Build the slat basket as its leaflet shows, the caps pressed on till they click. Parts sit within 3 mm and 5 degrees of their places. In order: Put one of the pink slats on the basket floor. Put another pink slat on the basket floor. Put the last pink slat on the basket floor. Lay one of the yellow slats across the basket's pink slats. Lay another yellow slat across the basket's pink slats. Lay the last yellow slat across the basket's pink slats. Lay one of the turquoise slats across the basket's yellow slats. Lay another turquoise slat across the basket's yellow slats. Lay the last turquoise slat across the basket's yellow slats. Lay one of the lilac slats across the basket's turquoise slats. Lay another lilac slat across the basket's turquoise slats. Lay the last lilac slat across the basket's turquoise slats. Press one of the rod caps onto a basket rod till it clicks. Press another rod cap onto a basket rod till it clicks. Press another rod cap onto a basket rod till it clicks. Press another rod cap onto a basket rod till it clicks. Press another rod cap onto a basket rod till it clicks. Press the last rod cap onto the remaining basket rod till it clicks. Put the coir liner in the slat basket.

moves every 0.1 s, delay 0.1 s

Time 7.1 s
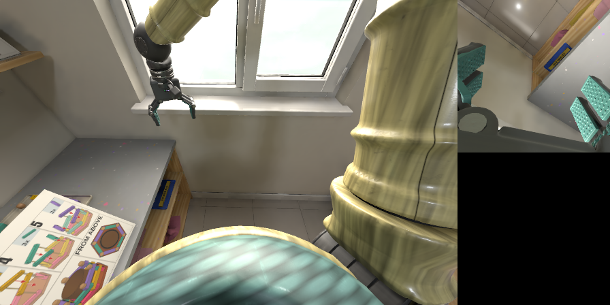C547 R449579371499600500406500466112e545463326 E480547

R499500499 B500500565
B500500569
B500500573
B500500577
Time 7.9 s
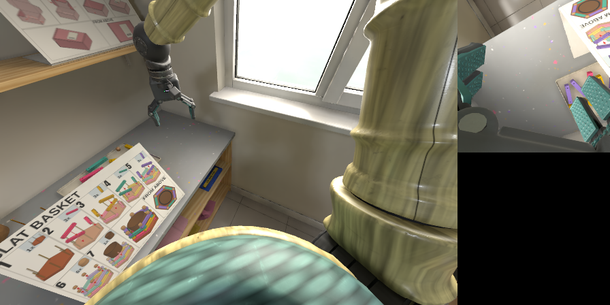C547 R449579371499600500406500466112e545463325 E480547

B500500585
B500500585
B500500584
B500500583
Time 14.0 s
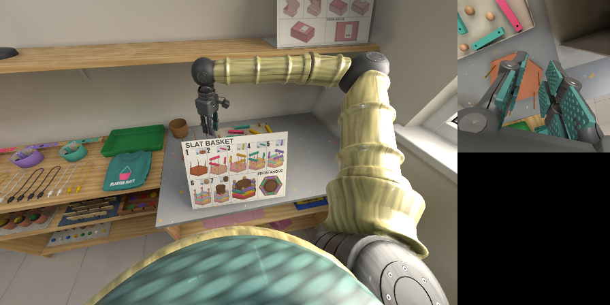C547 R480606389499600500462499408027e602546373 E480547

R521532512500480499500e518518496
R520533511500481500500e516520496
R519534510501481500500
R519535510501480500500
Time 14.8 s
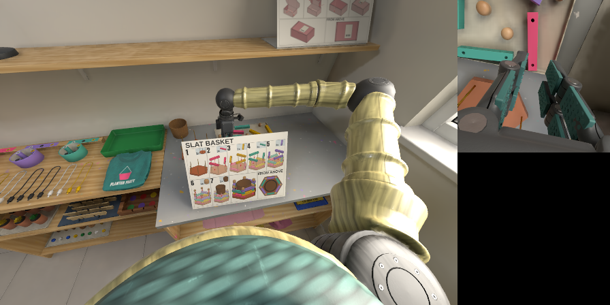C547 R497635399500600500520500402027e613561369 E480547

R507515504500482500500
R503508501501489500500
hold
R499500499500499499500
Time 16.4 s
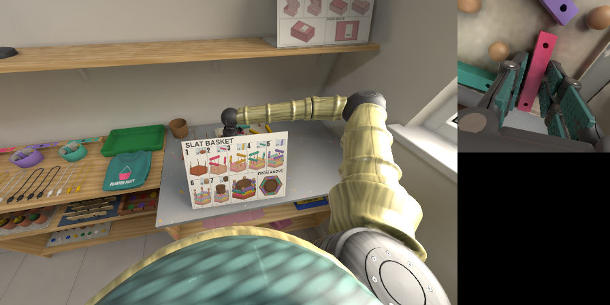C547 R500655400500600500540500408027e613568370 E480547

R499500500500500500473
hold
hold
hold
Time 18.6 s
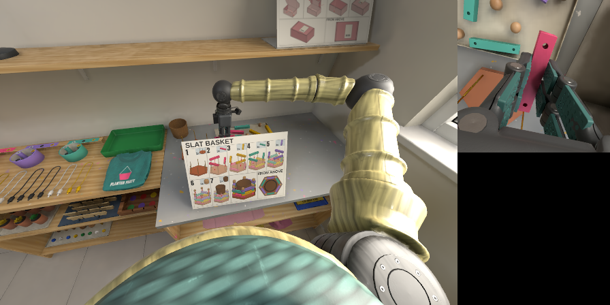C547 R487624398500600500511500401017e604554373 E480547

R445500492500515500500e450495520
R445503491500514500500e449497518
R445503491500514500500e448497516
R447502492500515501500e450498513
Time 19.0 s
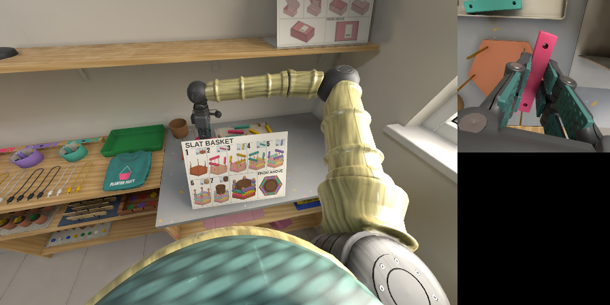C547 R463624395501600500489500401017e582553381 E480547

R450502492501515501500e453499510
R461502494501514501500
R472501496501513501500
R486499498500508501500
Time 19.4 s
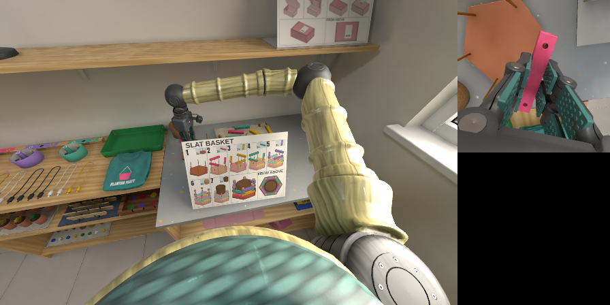C547 R446626392500600500468500405017e565552384 E480547

R496499499500503500500
hold
hold
R500510498
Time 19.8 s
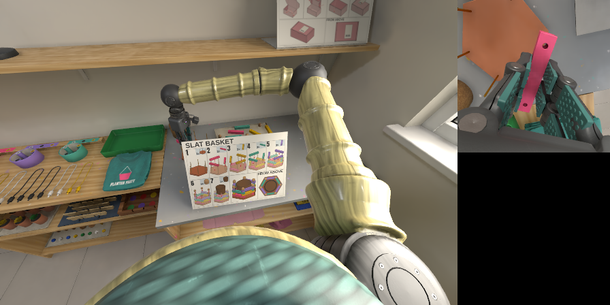C547 R445625392500600500466500406017e564551384 E480547

R500518497500499500500e498512502
R500518498
R500514499
R500518499
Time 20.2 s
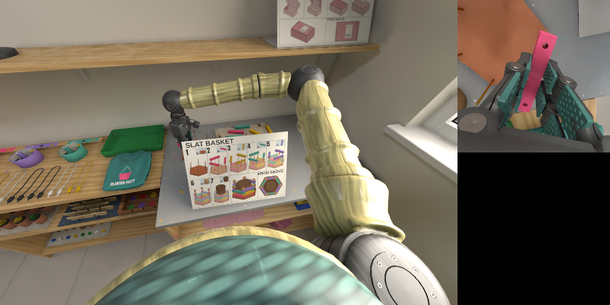C547 R445632391500600500466500406017e564555385 E480547

R499526499e498513502
R499535500e496520503
R500540500e495522503
R500533500e496518502
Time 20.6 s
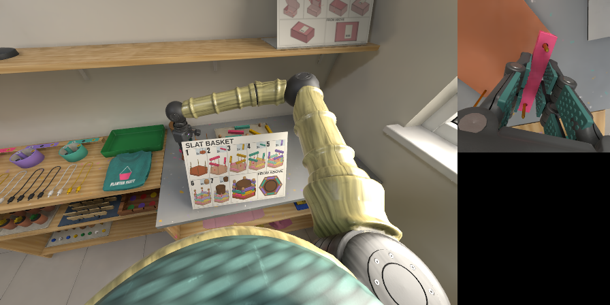C547 R445647391501600500466500406017e562563386 E480547

R500523499
R501512499500500500500
hold
R500500500
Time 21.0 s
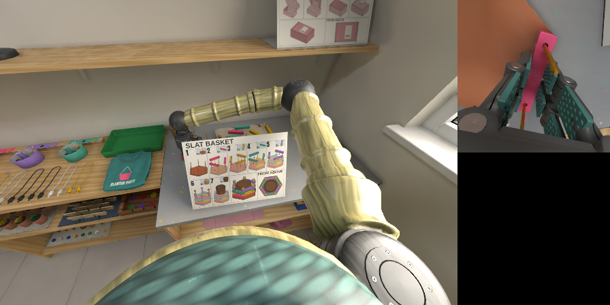C547 R445653391500600500466500406017e561566386 E480547

hold
R500500500500500500510
hold
hold
hold
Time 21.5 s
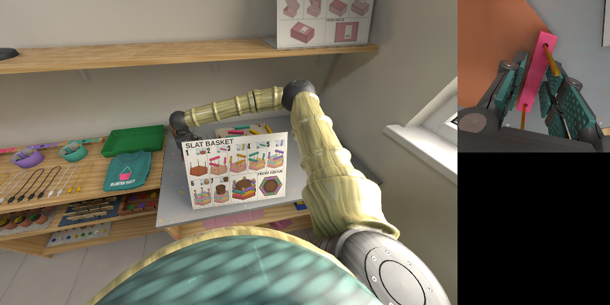C547 R445653391500600500466500406027e562566386 E480547

R499497500
R499483500
R500467500e504483498
R500455500e506478497
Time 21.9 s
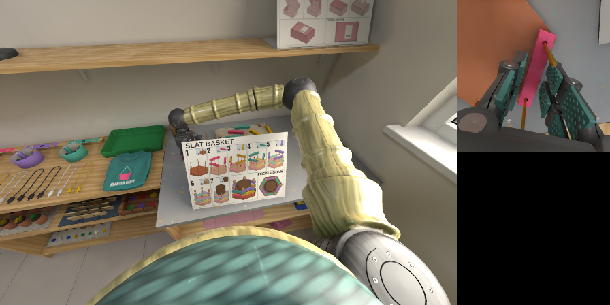C547 R445646391500600500466500406027e562561386 E480547

R503450501500499500540e508476496
R515457508500495500540e518481495
R530470515500489499540e530489494
R542484521499486499540e539498493
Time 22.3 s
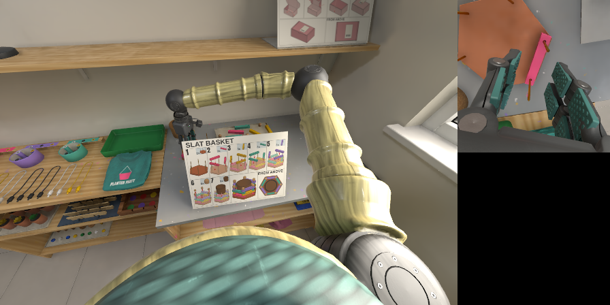C547 R451628394500600500474500403067e571553384 E480547

R547495524499485500540e544502491
R547500524500484500540e542504490
R547500524500484500540e540505489
R548499524500485499540e539505488
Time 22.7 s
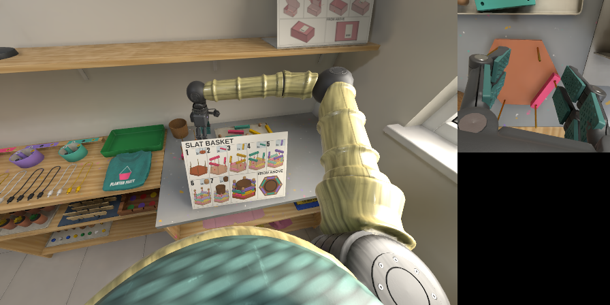C547 R472627405500600500498500400068e589555379 E480547

R548500524500485499540e537504487
R548499524500484500532e538504485
R548499524500484500500e535505485
R548499524500485500500e532505485
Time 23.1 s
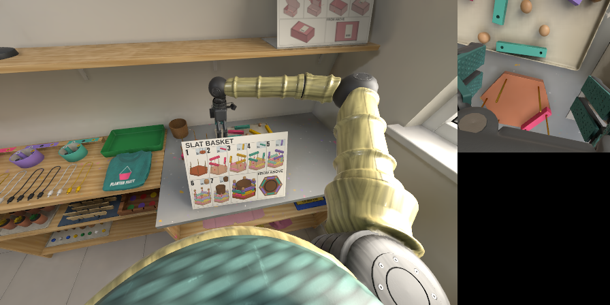C547 R493626415500600500521500402112e605557373 E480547

R548500524500485499500e530505485
R548499525500484499500e528506485
R547499524500484500500
R546499523501485500500
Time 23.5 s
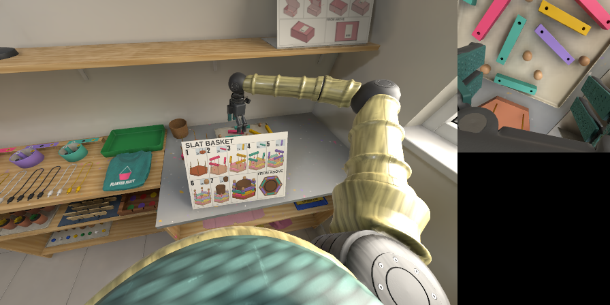C547 R514626426500600499543499410112e618559366 E480547

R543499522501485500500e522504486
R534499517500484500500e517505489
R524500512500485499500e509503494
R512499506500491499500
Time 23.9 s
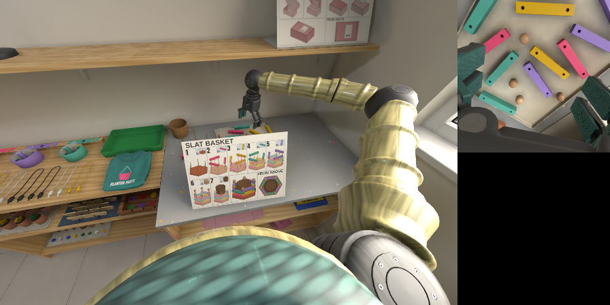C547 R529626434500600500563500422112e625561361 E480547

hold
hold
hold
R502502497501493500460
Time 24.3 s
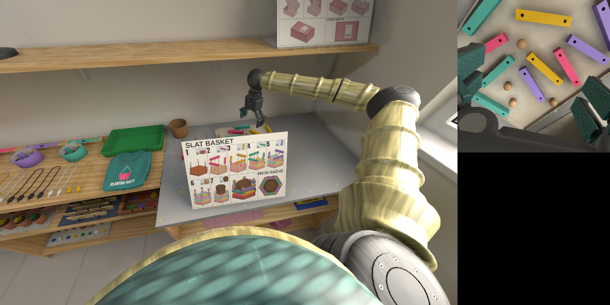C547 R530626435500600500565500424112e626561361 E480547

R505504493500486500460
R507506489500483500460
R508508488500483500460
R510511487500483500460
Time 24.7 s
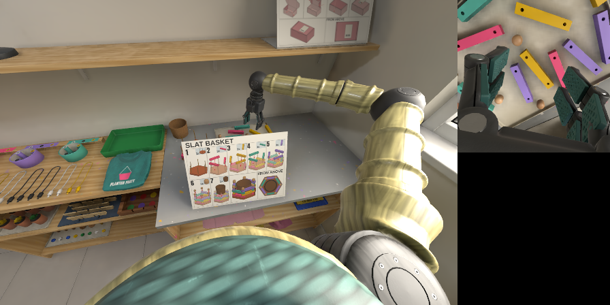C547 R533629431500600500581500441057e629561359 E480547

R511513486500483500466e512509491
R511515486500483500500e513509490
R510516487500483500500e511507491
R508517488499483500500e510507492
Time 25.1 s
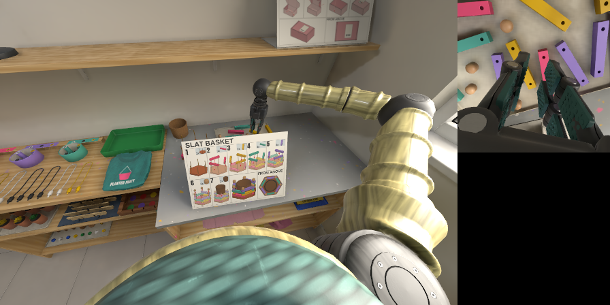C547 R538635425500600500593500464023e635564354 E480547

R507516489499483500500e509508493
R506513492500483500500
R505512493500483500500
R503509495500483500500
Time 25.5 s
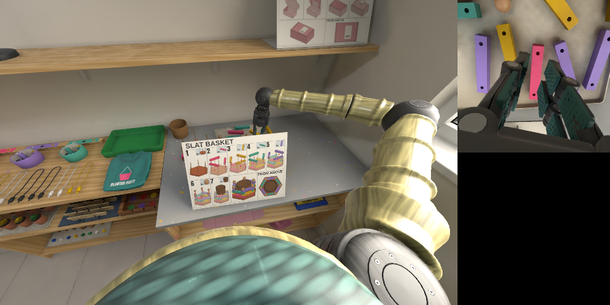C547 R541642422500600500599500489023e638568352 E480547

R502507497500484500500
R500503498500490500500
hold
hold
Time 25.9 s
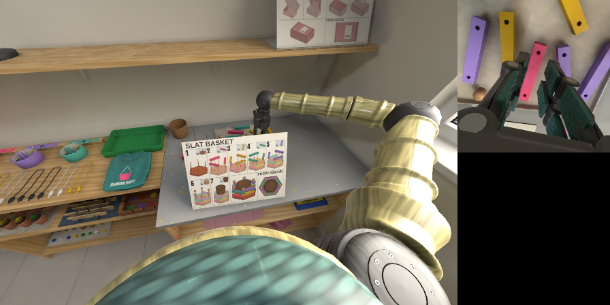C547 R541644421500600500600500504023e638568351 E480547

hold
R501512499
R501524499
R501527499e501511500
R500522500
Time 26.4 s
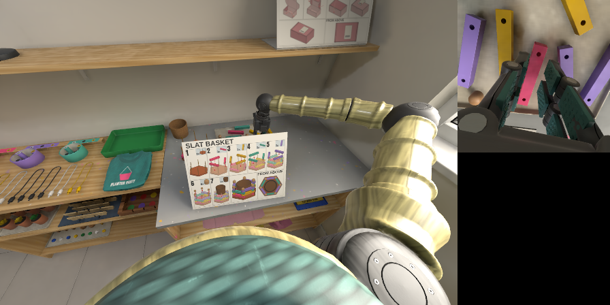C547 R542651420500600500600500504023e638570352 E480547

R500513499
R499505499
hold
hold
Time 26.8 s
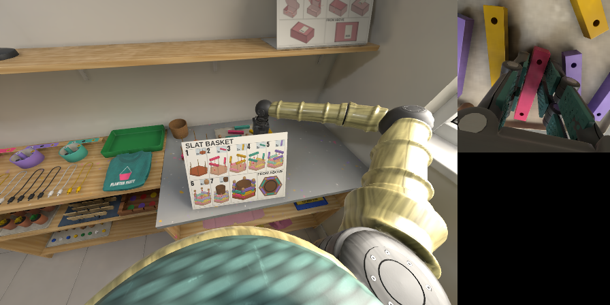C547 R542656420500600500600500504023e638572352 E480547

R499499500500500501477
hold
hold
hold
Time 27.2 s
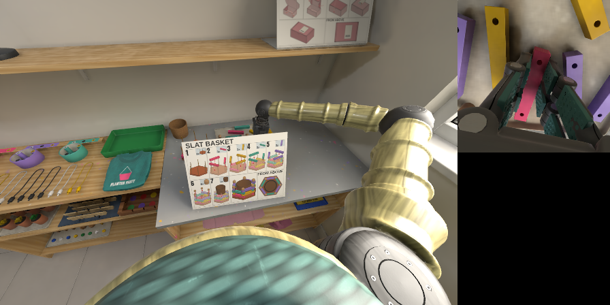C547 R542656420499600500600501504017e638572352 E480547

R500500500
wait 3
R498486499
R495472498
R485464493
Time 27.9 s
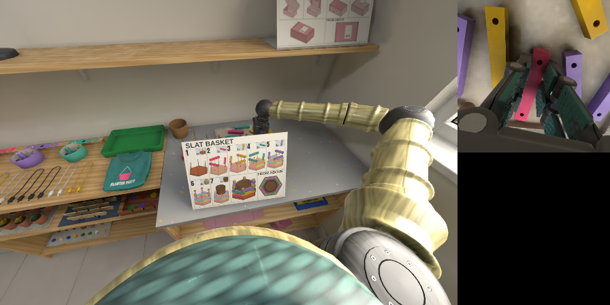C547 R541652420499600500600501504017e638570351 E480547

R474464488500498499500
R463470486e485491513
R456476485500498500500e478493518
R453480486499497500500e473491521
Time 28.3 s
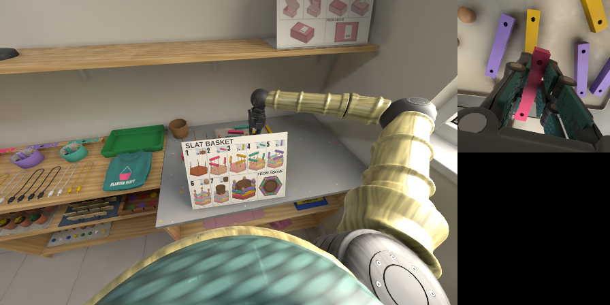C547 R529638415500600501600500506017e632565357 E480547

R452480488e470488522
R452482491500498500500e468490522
R451482493500497500500e464491523
R450485497e462493523
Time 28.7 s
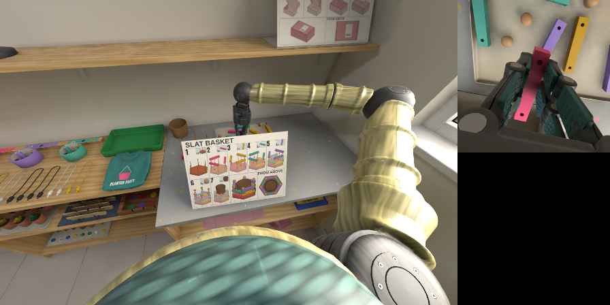C547 R509629411500600500600500510017e618560367 E480547

R449490500500498500500
R449495502500498500500
R449498504501497501500e455497520
R450500507501497501500e456500518
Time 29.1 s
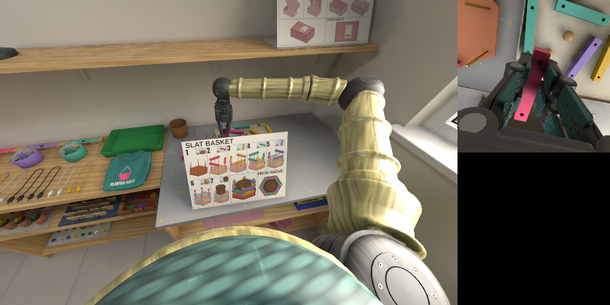C547 R487626411501600500599500513017e599557376 E480547

R455501510e457502516
R464500509500498500500
R474500506500497500500
R487500503
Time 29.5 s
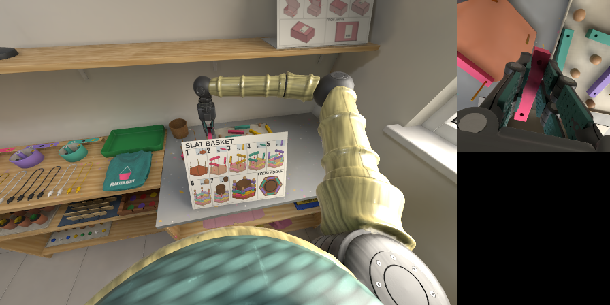C547 R469626414501600499599499517017e583557381 E480547

R497500501501500501500
hold
R501499500
hold
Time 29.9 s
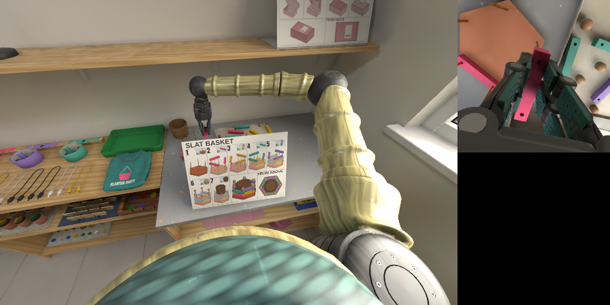C547 R467627415500600500598500517017e582557382 E480547

hold
R500508500
R500515501
R499516501
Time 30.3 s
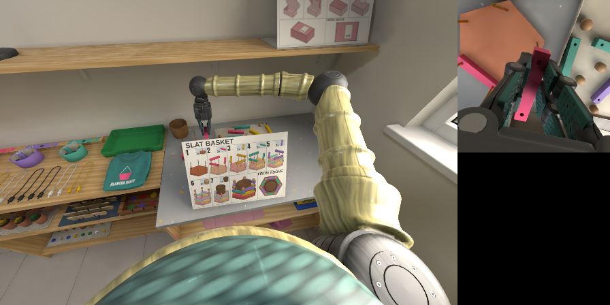C547 R467629415500600500598500517017e582558382 E480547

R499513500e500510501
R500518499
R500529499
R500546499e498519502
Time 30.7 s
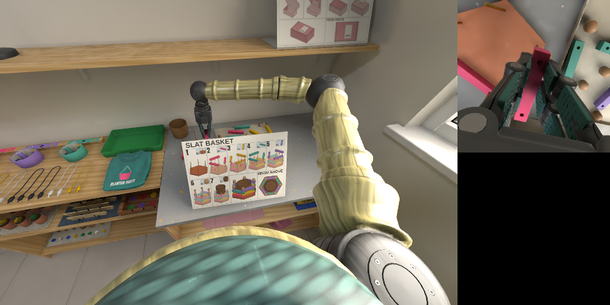C547 R466633416499600501598500517018e581561383 E480547

R500551500499500500500e496526503
R500535500
R499521499
R499512499
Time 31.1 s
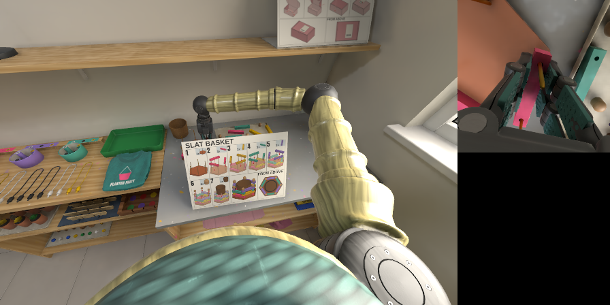C547 R467651415500600500598500517017e580569383 E480547

hold
hold
hold
hold
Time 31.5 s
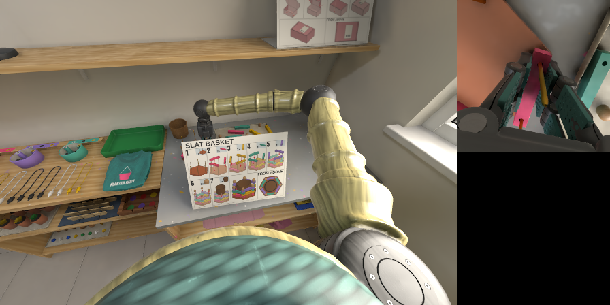C547 R467653415500600500598500518017e580570383 E480547

hold
R500500499500500500510
hold
hold
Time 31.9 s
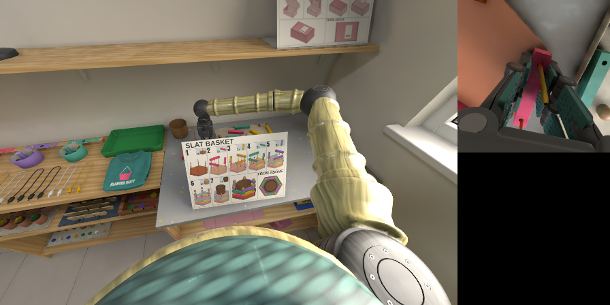C547 R467653415500600500598500518027e580570383 E480547

hold
R500490500
R500475500e502490499
R499460500e504484498
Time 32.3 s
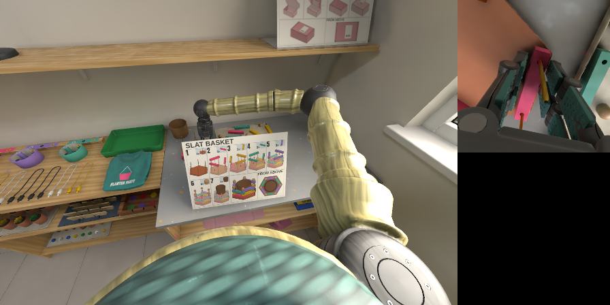C547 R467650415500600500598500518027e581567383 E480547

R500450500e505478497
R503452503500504500500e504478497
R509465507500510499500e509485496
R515479512499516500500
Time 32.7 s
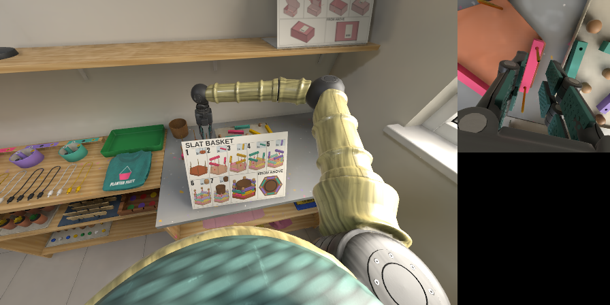C547 R468631416500600500599500514027e584559382 E480547

R519491515499518500500
R520498516500519499500
R521500517500519499500e513501496
R521500517500519500500e513502496
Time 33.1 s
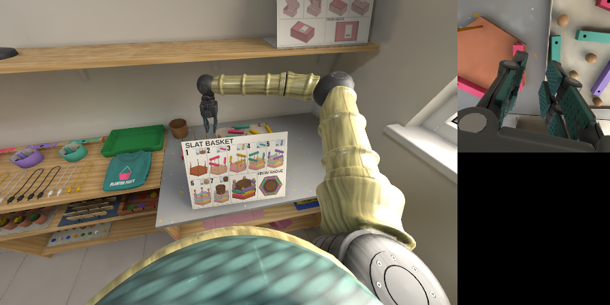C547 R476627423500600500599500486027e589558380 E480547

R521501517500519500500e512501496
R521500517501518500500e512501496
R521500516501519500500e512502496
R521500516500519500500e511501496
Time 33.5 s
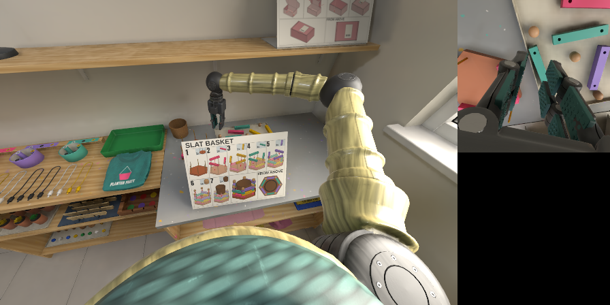C547 R485627430499600500591501459027e595558378 E480547

R521501517500518500500e510500496
R520501517500519499500e509499496
R520500516500519499500e508502497
R521499517501519500500
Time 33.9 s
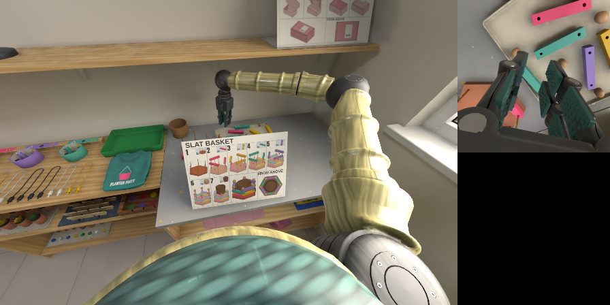C547 R494628437500600499576500435027e598559376 E480547

R521500517501519500500
R520501516500518500500
R520502516500519500500
R519507515500519499500e507505497
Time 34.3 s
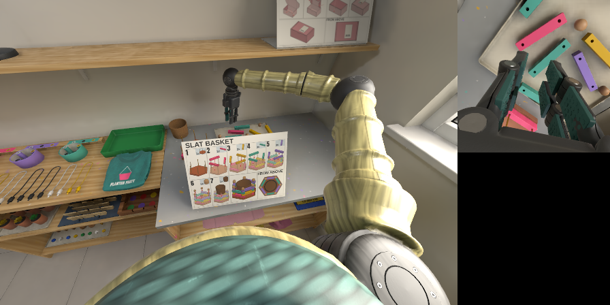C547 R503628445499600500555500417027e602558375 E480547

R516514513500519499500
R511520508500518500500
R505522504501519500500
R501521500501519499500
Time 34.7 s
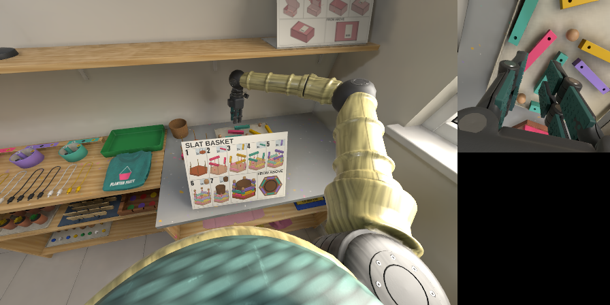C547 R510635450499600500529500404027e603562374 E480547

R499518499500519499500e499509501
R499514500500518500500
R500511500500519500500
R500507499501515500500
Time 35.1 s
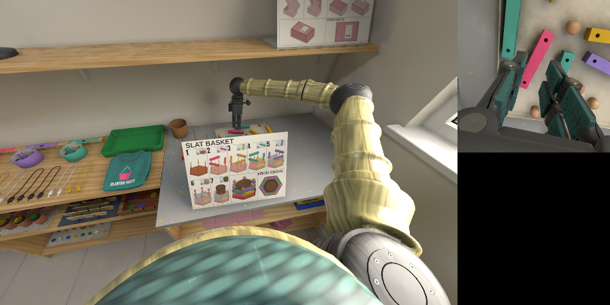C547 R510642450500600500501500400027e602564375 E480547

hold
R500499500500501500500
R500499500
hold
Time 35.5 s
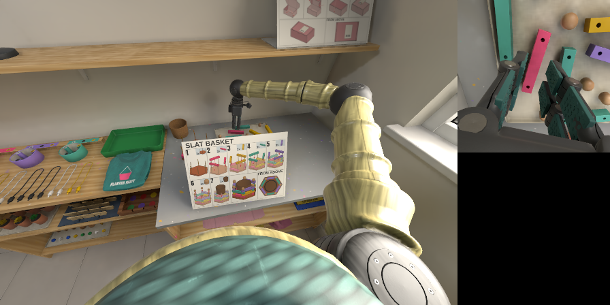C547 R510644450500600500491500400027e602564375 E480547

R499506499
R498518498
R498526498500499500500e499513501
R499526499e499514501
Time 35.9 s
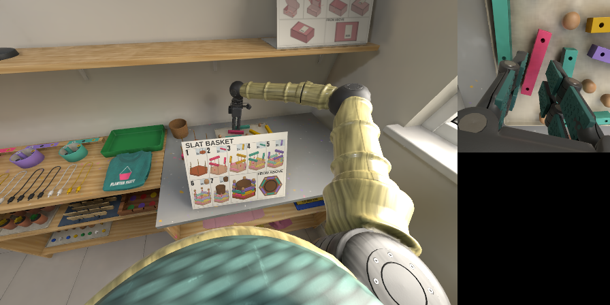C547 R509649450500600500492500400027e601567376 E480547

R500519500
R500509500
hold
hold
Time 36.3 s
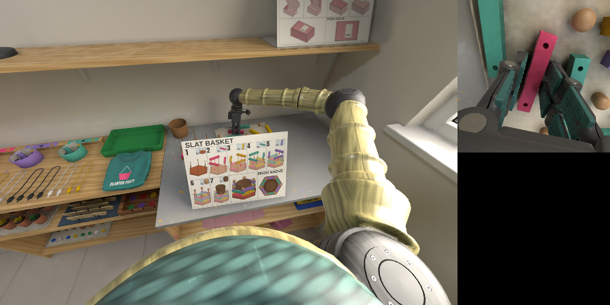C547 R509655450500600500492500400027e601569376 E480547

R500499499500500500473
hold
hold
hold
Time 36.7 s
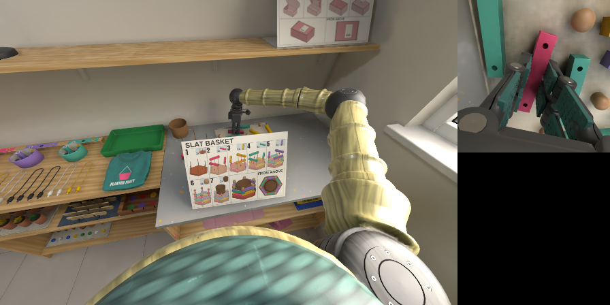C547 R509655449500600500492500400017e601569376 E480547

hold
hold
R499486499
R496471497500499500500
R488461490500495500500e502485498
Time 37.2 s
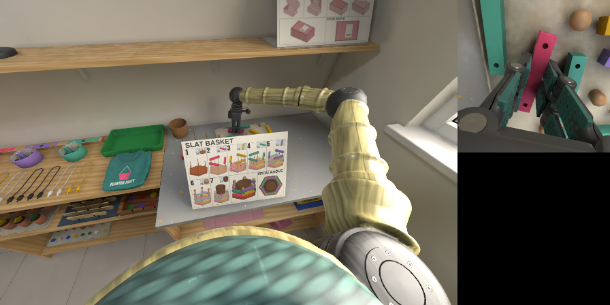C547 R509649449499600500493500400017e601566375 E480547

R480460482500491500500e498486500
R472464477500488500500e493486502
R465469473500487500500e488487504
R461472473500487500500e482486506
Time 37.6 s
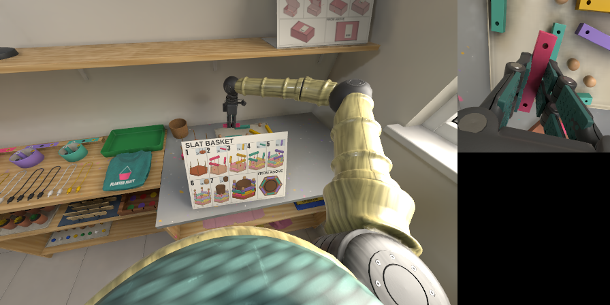C547 R498634440499600501509501400017e599560376 E480547

R459475474499487500500e478486507
R456481476499487500500e473491509
R454488477500487500500e470495510
R451495479500487500500e467497510
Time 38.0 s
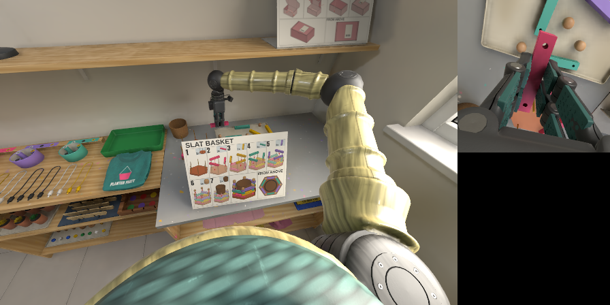C547 R479626429500600500528500404017e589556379 E480547

R450498482500487500500e463498510
R448500485500487500500e459500510
R448501488500487500500e457501509
R448501491500487500500e454502508
